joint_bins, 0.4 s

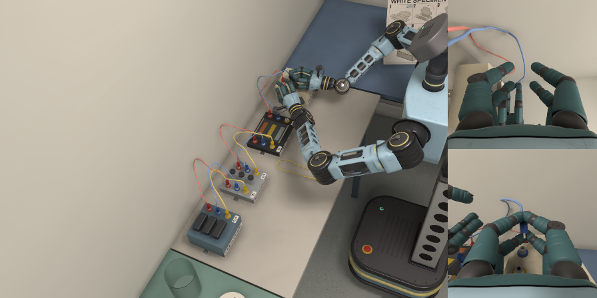R joints 63 49 -102 99 -51 -59 -143, 627 -189 143, 99 12 9, 13 -99 0, 0, tips 18 -3 130, 19 6 131, -19 8 131, -19 2 124. L joints 61 19 -89 76 -74 -25 -43, 632 -94 170, 71 -70 7, -9 1 100, 26, tips 18 21 131, 19 -21 131, -19 -21 131, -19 21 131. Torso joints 683. Base. Camera 1 1263 1615, 38 -51 -77, -88 -45 -13

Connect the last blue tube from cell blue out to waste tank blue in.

128 128 128 128 128 128 128 0 128 128 128 128 128 128 128 128 128 128 128 128 130 116 132 110 114 136 157 59 128 128 128 128 128 128 128 128 128 128 128 128 128 128 128 128
